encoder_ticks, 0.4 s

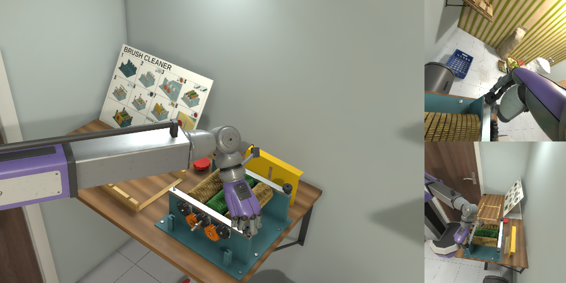R joints 28 86 229 -37 -84 90, 641 -441 136, 0 0 -100, -41 -91 0, 12, tips 7 34 120, 24 64 122, 6 58 120, -8 28 64, -17 31 57. Torso joints 688. Base. Camera -41 -810 955, 66 47 -59, 61 -79 5
2368,3024,229,1624,1089,3067,12,7,34,120,24,64,122,6,58,120,-8,28,64,-17,31,57,688,0,0,2048

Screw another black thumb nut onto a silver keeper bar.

2364,3028,264,1634,973,3210,1,18,58,110,22,52,119,5,47,117,-8,28,63,-17,31,57,688,0,0,2048
